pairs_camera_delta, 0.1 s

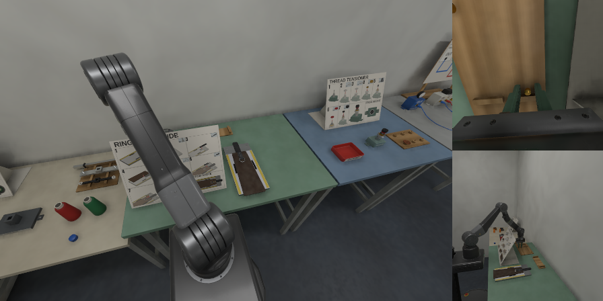R -356 22 932, 0 68 73, 27 70 -65, 26. Base. Head -14 47. Camera 721, 0 -68 -73

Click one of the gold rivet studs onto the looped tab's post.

position x=+0 y=-1 z=+0 rotation rx=+0.1 ry=-0.1 rz=+0.1 grip=-26 | base forward=+0 left=+0 turn_left=+0.0 | head pan=-0.1 tilt=-0.1
